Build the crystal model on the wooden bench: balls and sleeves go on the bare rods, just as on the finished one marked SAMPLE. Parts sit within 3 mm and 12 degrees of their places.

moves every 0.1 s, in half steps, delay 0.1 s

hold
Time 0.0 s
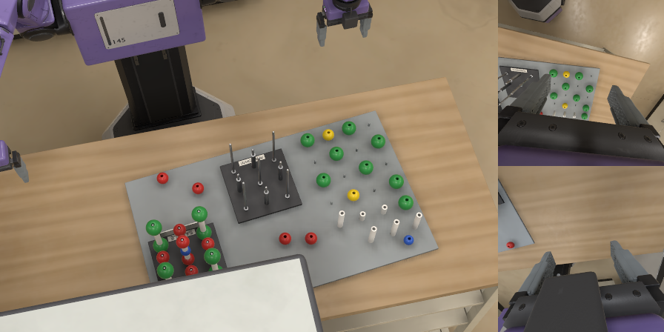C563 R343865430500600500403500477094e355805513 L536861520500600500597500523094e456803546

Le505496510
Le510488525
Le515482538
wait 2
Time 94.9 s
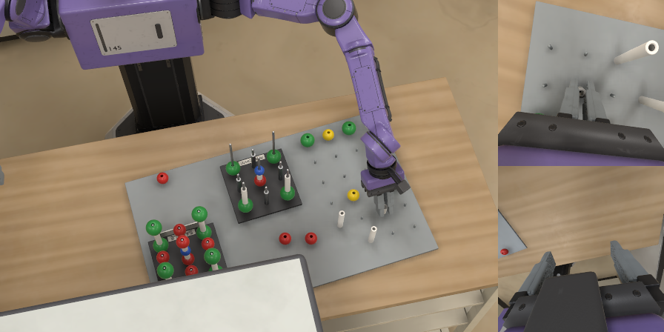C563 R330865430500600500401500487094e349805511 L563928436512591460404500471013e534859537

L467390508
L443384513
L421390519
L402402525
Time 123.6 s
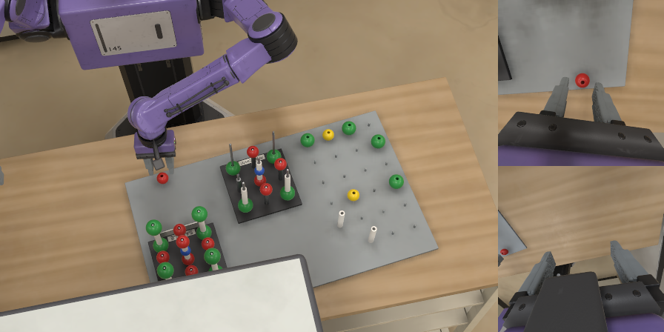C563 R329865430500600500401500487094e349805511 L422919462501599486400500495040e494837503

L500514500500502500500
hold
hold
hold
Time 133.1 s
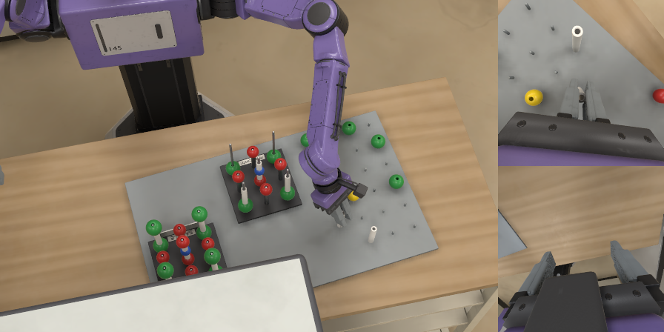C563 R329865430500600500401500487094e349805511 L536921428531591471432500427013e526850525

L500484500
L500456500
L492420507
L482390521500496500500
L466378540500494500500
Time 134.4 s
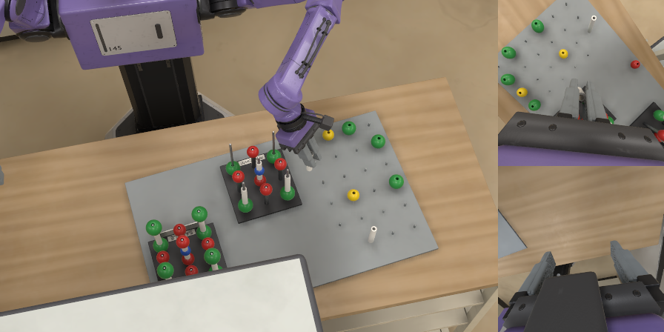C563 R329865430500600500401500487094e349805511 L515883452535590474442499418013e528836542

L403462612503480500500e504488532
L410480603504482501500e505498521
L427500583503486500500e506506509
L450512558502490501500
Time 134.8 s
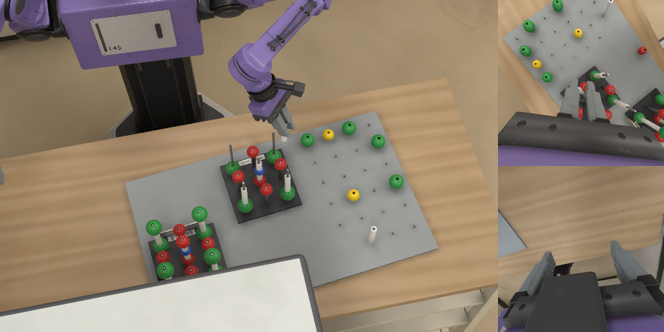C563 R329865430500600500401500487094e349805511 L501878468537590478450499413013e529833549

L474514533502494501500
hold
hold
hold
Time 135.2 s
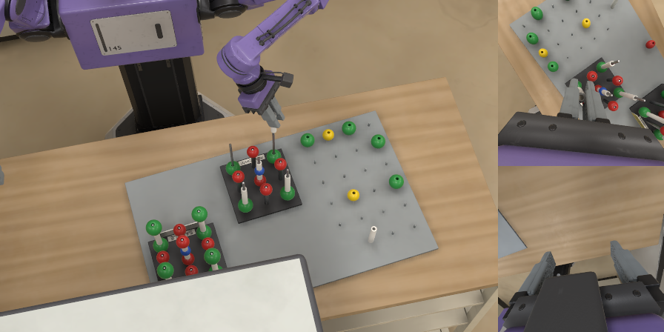C563 R329865430500600500401500487094e349805511 L496879474537591480453500412013e529834549

hold
L497502500
L498506503
L498514503
L499524502
L500538500
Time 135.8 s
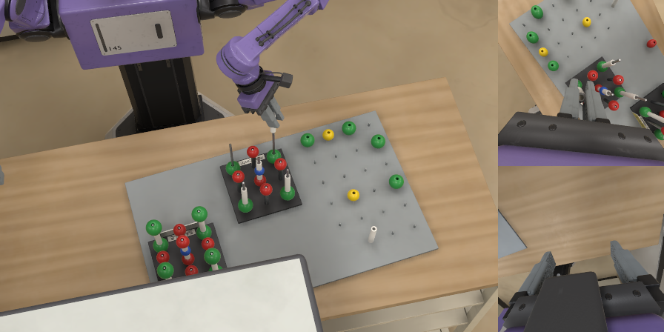C563 R329865430500600500401500487094e349805511 L496880474537591480453500412013e530835549

L500552500
L499576502
L499592502
L499602502
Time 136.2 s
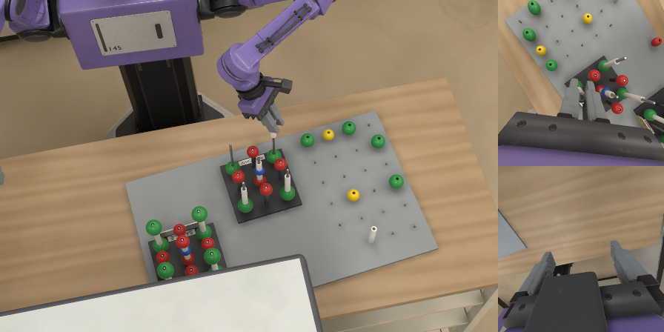C563 R329865430500600500401500487094e349805511 L496887474538590480453500412013e531837548

L499600502
L499586502
L499566502
L499540502
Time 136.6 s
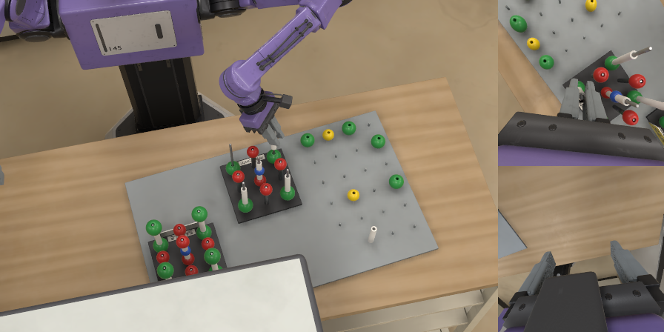C563 R329865430500600500401500487094e349805511 L496903474538590480453500412013e532842546

hold
hold
hold
hold
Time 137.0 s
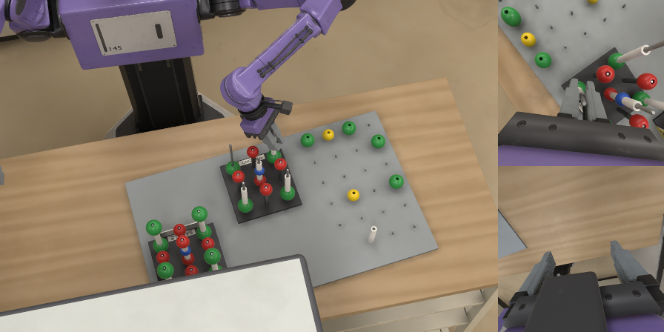C563 R329865430500600500401500487094e349805511 L496908474537591480453500412013e533844545

L499500502500500500510
hold
hold
hold
L500494500
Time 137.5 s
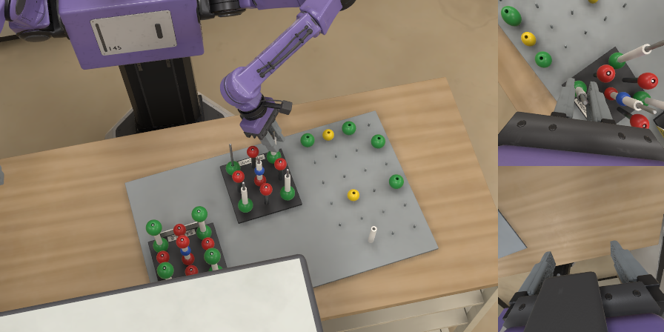C563 R329865430500600500401500487094e349805511 L496908474537591480453500412023e533844545

L500470500
L500440500
L502404497
L510386490500504500500
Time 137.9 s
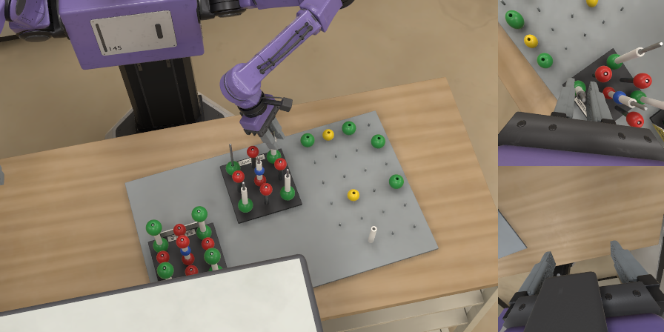C563 R330865430500600500401500487094e349805511 L496903474537591480453500412023e533843546

L536406464500514500500
L566440434500526500500
L592478411501534498500
L606500399500540500503
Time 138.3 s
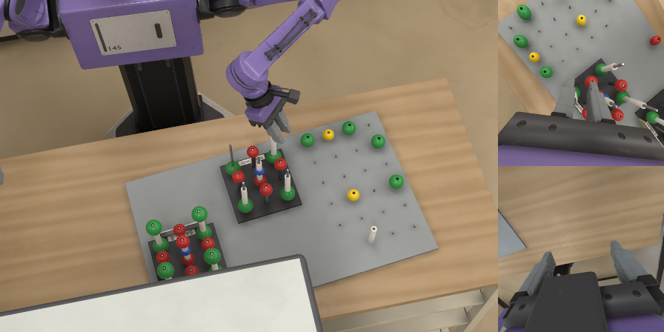C563 R329865430500600500401500487094e349805511 L502889468535591477446500416023e532840548

L608512396500542500500
L608518396498542499500
L606522396498542499500
L606526396497540498500
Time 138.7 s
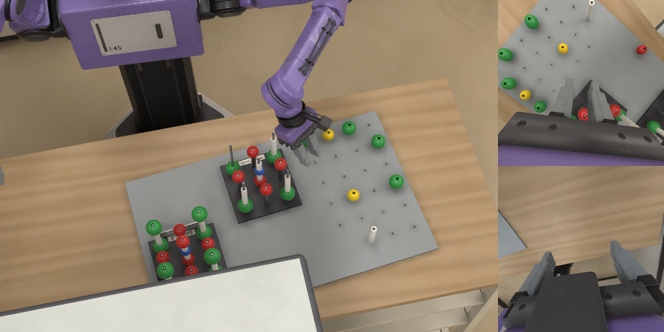C563 R329865430500600500401500487094e349805511 L518890452529591471429500429026e532842547

L606530396498540499500
L606532396498540499500
L604538398498540499500
L603542400497540498500
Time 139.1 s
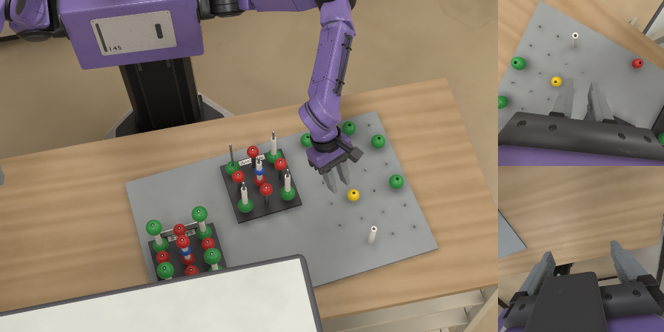C563 R329865430500600500401500487094e349805511 L534895436522591466416500446026e531844540

L600554404496540499500
L593562410496538499500
L572568429496528499500
L548568451497520498500
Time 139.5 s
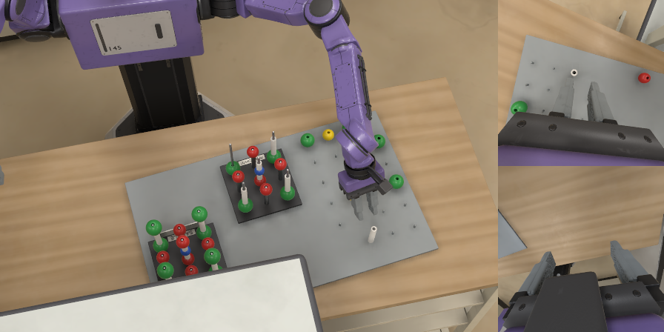C563 R329865430500600500401500487094e349805511 L549903421514591461406500465026e527848527

L526550474
hold
hold
hold
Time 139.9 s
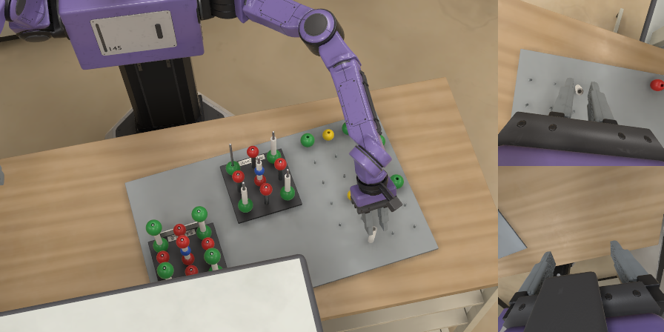C563 R330865430500600500401500487094e349805511 L554910417512591460404500471026e523854520

hold
hold
L500526497
L500550497
L500564497
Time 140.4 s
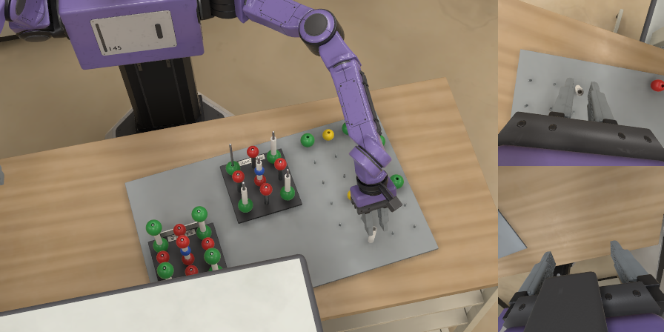C563 R329865430500600500401500487094e349805511 L554911417513590459404500471026e523855520

L501560498
L500540500
hold
hold
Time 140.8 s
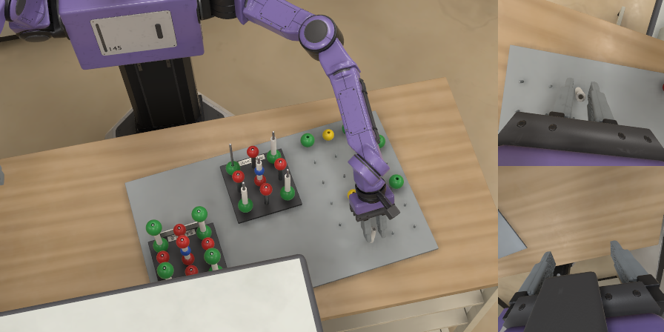C563 R330865430500600500401500487094e349805511 L554920416513591459404500471026e523858518

hold
hold
L500500500500500500481
hold
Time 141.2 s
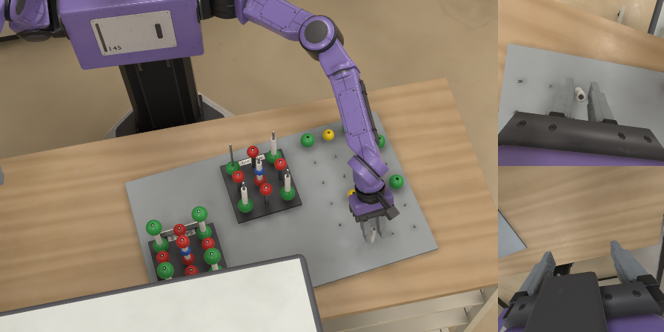C563 R329865430500600500401500487094e349805511 L554921416513590459404500471023e524859518

hold
L500500500
L500486500
L500460500
L494426505
L483398510
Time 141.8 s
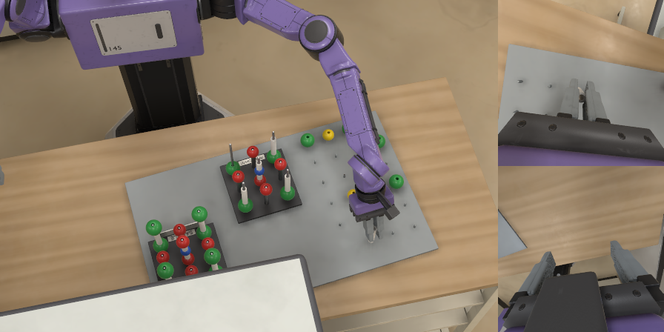C563 R330865430500600500401500487094e349805511 L554919416513590459404500471013e524858519

L465384521
L446380530
L428390541
L413402551502500501500
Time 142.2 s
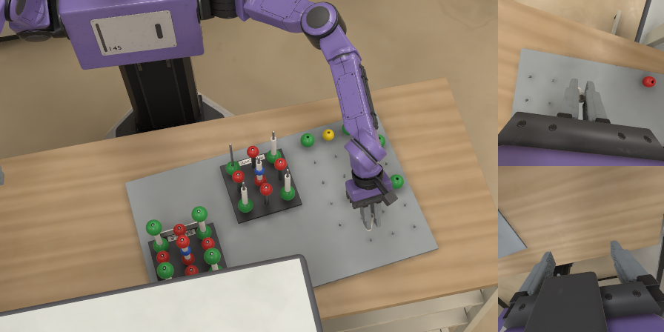C563 R329865430500600500401500487094e349805511 L550903418513590459404500471013e525850523

L400414556
L394426561
L387434563
L386444565
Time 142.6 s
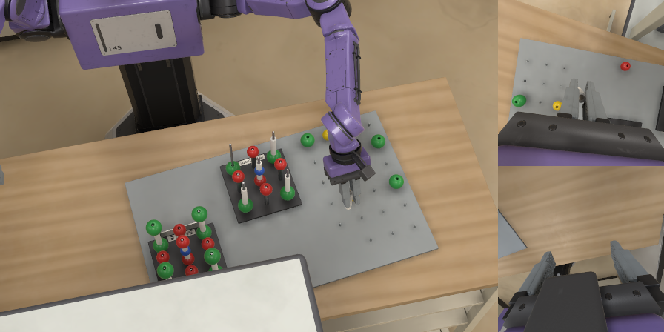C563 R329865430500600500401500487094e349805511 L536888426513590459404500471013e528843533

L382450567
L379458567
L376462568
L376468568
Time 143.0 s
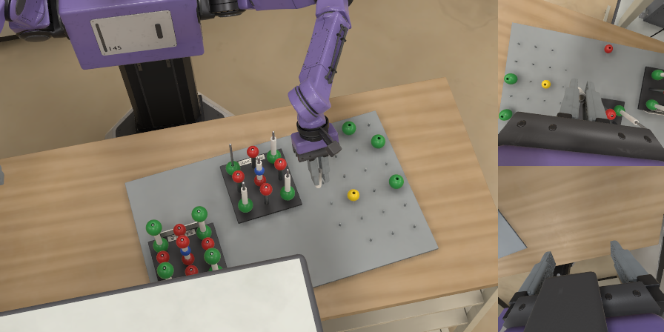C563 R329865430500600500401500487094e349805511 L518880437513590459404500471013e530840541

L375472569
L376478571
L374484571
L374490571
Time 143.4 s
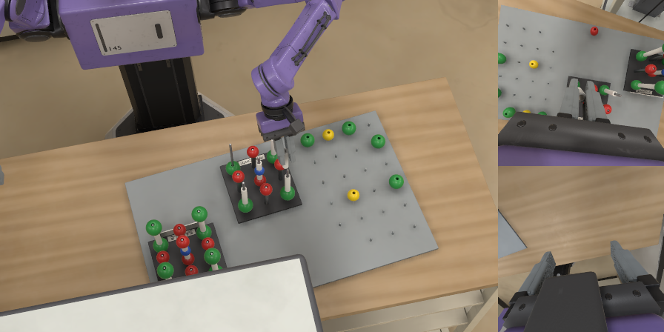C563 R329865430500600500401500487094e349805511 L499875447513590459404500471013e529837544

L374498571
L375506569
L391520561
L416534547
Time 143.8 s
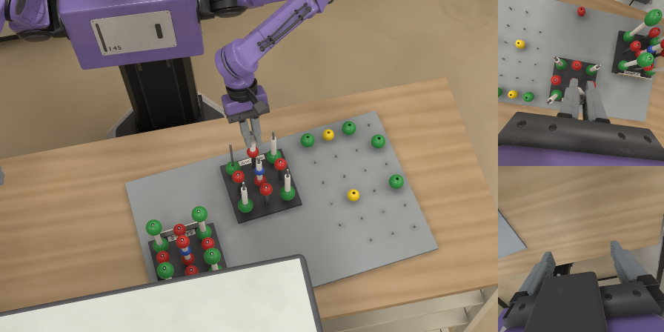C563 R329865430500600500401500487094e349805511 L480874458513590459404500471013e527833544

L445536531
L470526518
hold
hold
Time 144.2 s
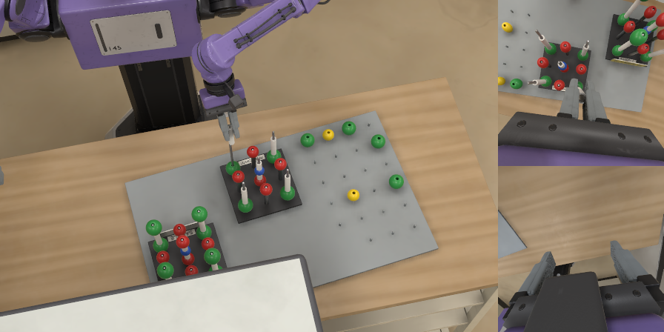C563 R329865430500600500401500487094e349805511 L469879464513590459404500471013e525831542

L499502502
hold
hold
L500502500
L498506499
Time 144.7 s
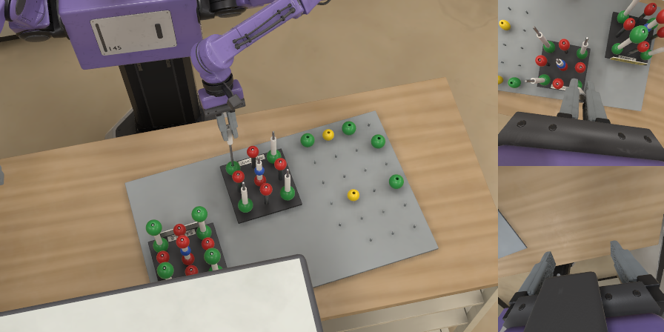C563 R329865430500600500401500487094e349805511 L468879465512591460404500471013e525831542

L498514499
L498524499
L500538500
L500552500
